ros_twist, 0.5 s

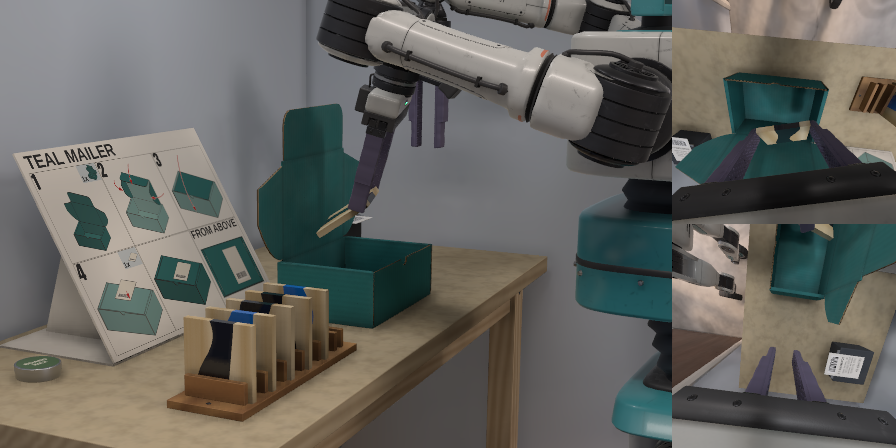R 521 -296 238, 0 0 -100, 100 7 0, 30. L 497 -25 181, 29 -3 -96, -29 95 -12, 89. Base. Camera -261 1375 423, 49 -85 -18, -87 -50 0

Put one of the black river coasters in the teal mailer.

right_twist: {linear: {x: 0.000, y: 0.000, z: 0.000}, angular: {x: 0.00, y: 0.00, z: 0.00}}
right_gripper: {position: 0.030}
left_twist: {linear: {x: 0.014, y: -0.057, z: -0.067}, angular: {x: 0.26, y: -0.23, z: -0.39}}
left_gripper: {position: 0.079}
cmd_vel: {linear: {x: 0.000, y: 0.000}, angular: {z: 0.000}}
